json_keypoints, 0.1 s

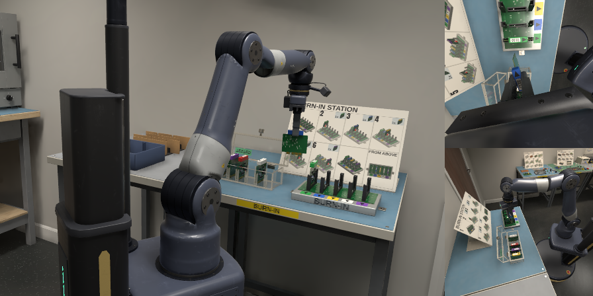R 529 170 199, 0 0 -100, -71 -70 0, 13. Base. Camera -360 -769 431, 53 82 -23, 84 -54 4
{"arm": {"points": [528.9, 170.3, 318.9, 540.9, 181.5, 198.9, 517.5, 158.6, 198.9]}, "base": [0.0, 0.0, 0.000]}

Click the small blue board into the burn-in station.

{"arm": {"points": [541.7, 147.8, 319.3, 551.2, 150.8, 199.3, 532.4, 143.8, 199.3]}, "base": [0.0, 0.1, 0.000]}
